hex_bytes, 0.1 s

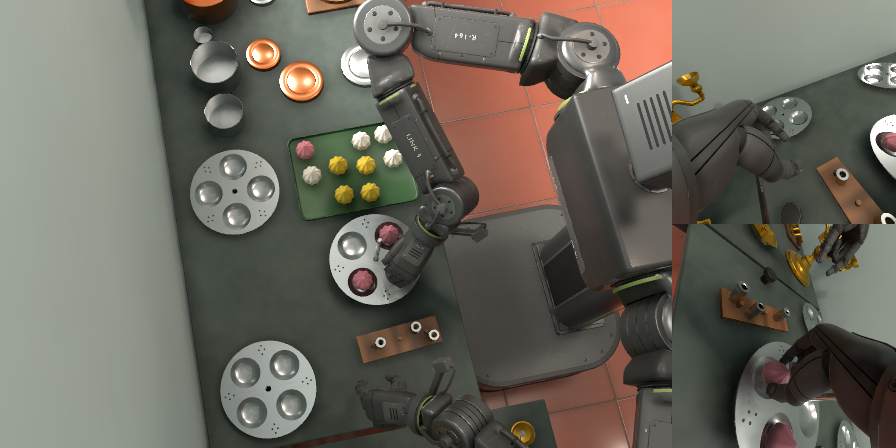R 116 1345 299, -19 98 8, -48 -2 -87, 15, tips 13 20 104, 13 58 106, 6 37 58, -8 35 51, -18 34 46. L 66 1271 98, -9 88 47, 98 0 19, 17, tips 13 -19 104, 13 -60 105, 5 -37 62, -8 -34 55, -18 -33 50. Base. Camera 1402, 0 96 27, 100 0 0

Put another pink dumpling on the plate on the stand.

802802807800800800D2B7FA7E58017FF81F806800800800800800800800800800800800800800800800C9D800800800800800800800800800800800800800800800800800800
